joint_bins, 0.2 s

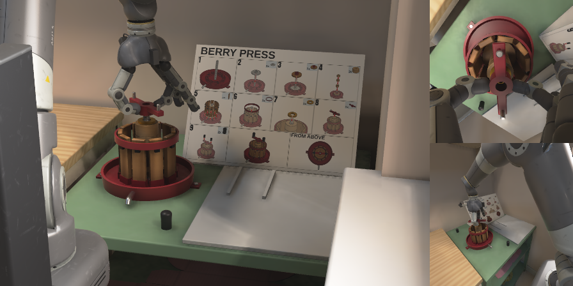R joints -21 24 -27 92 -12 77 16, 625 -3 176, 3 -3 -100, 70 -72 4, 30, tips 0 -29 157, 30 96 176, 0 25 160, -30 104 173. Torso joints 624. Base. Camera -818 -510 683, 91 22 -36, 24 -97 1

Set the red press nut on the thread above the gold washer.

114 133 110 125 134 134 200 25 128 128 128 128 128 128 128 128 128 128 128 128 128 128 128 128
